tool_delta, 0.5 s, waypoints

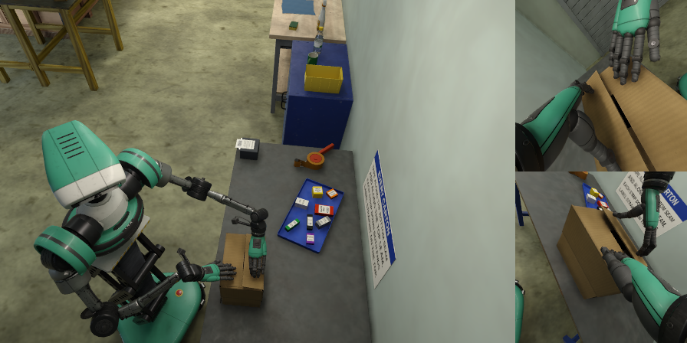R -157 1485 653, -3 100 -2, 88 4 47, 30, tips 55 104 75, 28 143 98, 5 156 99, -18 147 95, -40 123 85. L 25 1464 739, 1 100 1, 7 -1 100, 96, tips 15 37 106, 14 -122 111, 4 -131 108, -13 -131 104, -30 -124 85. Base. Camera 2457, 2 76 65, 100 -3 0

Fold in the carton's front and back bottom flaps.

R500494522515503500486t500500500i499502496m501473523r501499501l500500500 L504503528497501500499t500499500i508499500m501501500r500500500l500499499 B500500500
